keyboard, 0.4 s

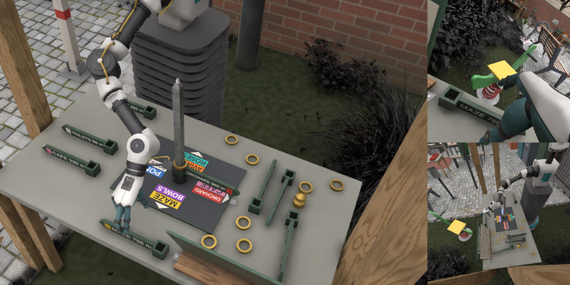R -193 1088 687, 9 97 -22, -46 -15 -87, 96, tips 15 -11 123, 23 105 125, 6 105 126, -10 40 66, -22 39 59. Base. Camera 1187, 3 73 68, 100 -4 0

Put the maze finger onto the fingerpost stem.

> a3 f36 s10 x34 thumb 0 20 1 index 0 -20 0 middle 0 -19 0
